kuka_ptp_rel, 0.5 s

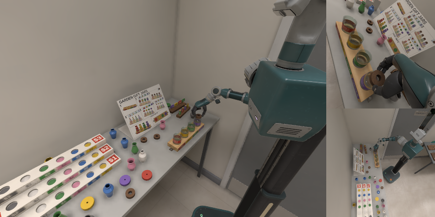R joints -42 29 44 106 72 -58 -44, 253 -468 121, 0 1 -100, 99 17 0, 40, tips 15 19 124, 24 74 126, 6 73 125, -10 42 56, -22 41 51. Torso joints 912. Base. Camera 349 553 780, 15 -84 -53, -98 -19 3

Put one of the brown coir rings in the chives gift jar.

PTP_REL {A1 0.39, A2 0.07, A3 -0.44, A4 -0.50, A5 -0.17, A6 0.25, A7 -0.16}
GRIP(25.2)
